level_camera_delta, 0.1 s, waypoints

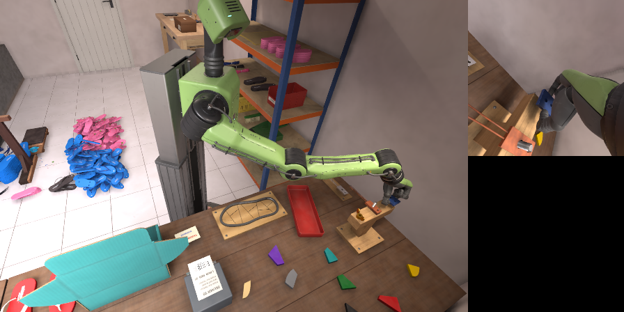R 612 656 515, 14 93 -34, 89 4 45, 20, tips 17 22 107, 17 70 107, 6 45 63, -10 43 56. Base. Camera 831, 3 66 75, 100 -4 0

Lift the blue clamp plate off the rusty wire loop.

R500518501500500500486t501508498i501492497m500500501r500500500 B500500501
